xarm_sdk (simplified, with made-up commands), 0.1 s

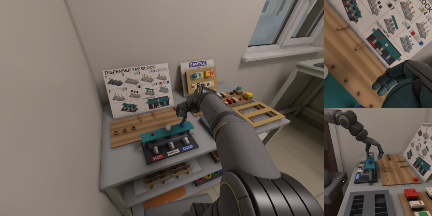R 445 -40 122, 0 0 -100, 98 18 0, 31, tips 14 18 103, 17 62 105, 4 62 105. Camera 22 142 538, 77 -15 -61, -20 -98 0
arm.set_servo_cartesian([444.8, -40.0, 121.7, -179.9, -0.1, 100.1])
arm.set_gripper_position(329)
arm.move_thumb(13.5, 18.1, 103.4)
arm.move_index(17.4, 62.1, 105.2)
arm.move_middle(3.7, 61.8, 104.9)

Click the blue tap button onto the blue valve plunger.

arm.set_servo_cartesian([444.8, -40.0, 113.0, -179.9, -0.1, 100.3])
arm.set_gripper_position(340)
arm.move_thumb(11.9, 17.0, 104.6)
arm.move_index(17.3, 62.0, 105.2)
arm.move_middle(3.8, 61.7, 104.9)
